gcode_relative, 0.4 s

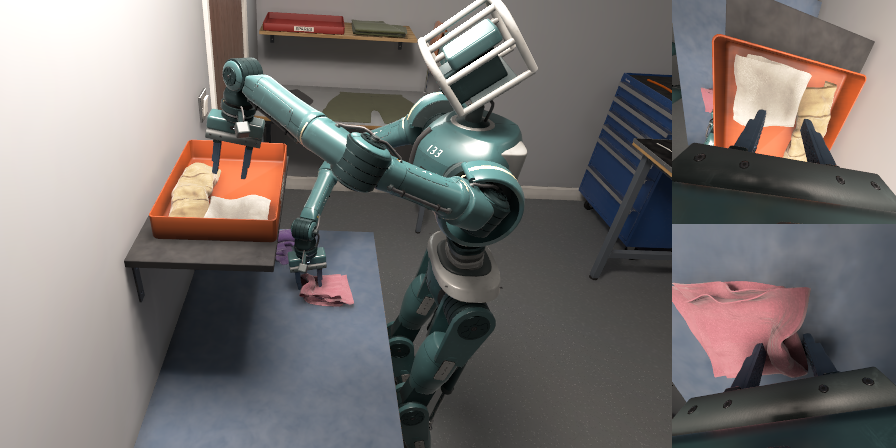R 396 -88 16, -10 -1 -99, 98 15 -10, 53. L 574 136 525, 18 2 -98, 98 1 18, 50. Base. Camera 392 1071 1028, -5 -83 -56, -100 2 6

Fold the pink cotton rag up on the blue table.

T1 G91 G1 X-5.3 Y-0.4 Z-0.3 A-0.3 B1.1 C0.0 S39.3
